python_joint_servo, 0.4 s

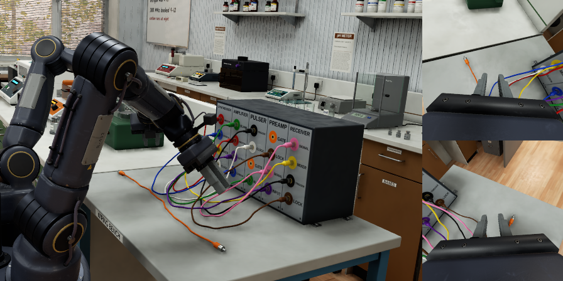R joints -21 14 10 112 -67 70 -67, 460 -205 137, 48 -47 -74, -79 -61 -12, 25. L joints 9 23 42 104 -73 88 -60, 476 236 144, 35 57 -74, 90 -42 10, 25. Torso joints 437. Base. Camera -159 -1134 496, 52 83 -22, 85 -52 7
right.servo_j([-0.361, 0.243, 0.169, 1.949, -1.167, 1.225, -1.164])
right.gripper.move(0.025)
left.servo_j([0.149, 0.394, 0.737, 1.807, -1.281, 1.533, -1.046])
left.gripper.move(0.025)
torso.move(0.437)
base.move(0.000, 0.000, 0.000)

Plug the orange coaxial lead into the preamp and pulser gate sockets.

right.servo_j([-0.418, 0.380, 0.143, 1.957, -1.113, 1.422, -0.885])
left.servo_j([0.222, 0.388, 0.626, 1.875, -1.256, 1.588, -0.898])
